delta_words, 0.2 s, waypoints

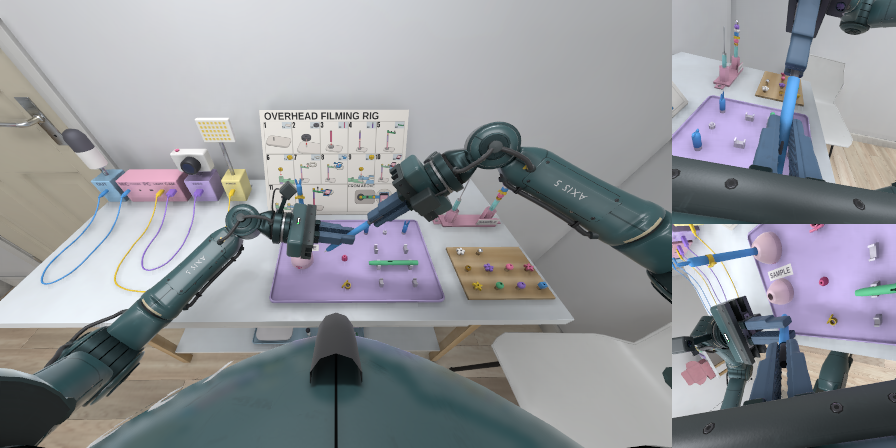R 79 303 312, -70 71 1, 71 70 -6, 8. L 26 355 311, 98 20 1, 0 0 -100, 11. Base. Head 0 46. Camera 492, 0 72 70, 100 0 0

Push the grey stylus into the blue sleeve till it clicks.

R right 4 up 2 ccw 1 open 22 L right 2 up 3 tipaway 0 close 6 B500500500 E501496
